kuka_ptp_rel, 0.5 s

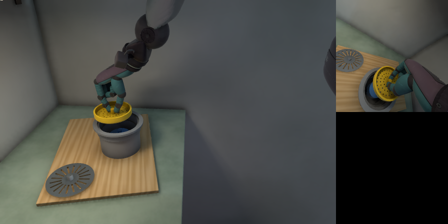R joints 3 55 0 97 -9 -11 7, 628 -6 951, 2 0 -100, 100 0 2, 1, tips 15 35 124, 16 56 125, 7 45 63, -10 42 56, -22 41 51. Torso joints 854. Base. Camera 308 493 1262, 27 -83 -49, -95 -31 0

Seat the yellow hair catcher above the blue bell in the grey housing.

PTP_REL {A1 -1.60, A2 0.69, A3 -1.63, A4 1.17, A5 -1.49, A6 -1.95, A7 2.76}
GRIP(0.5)
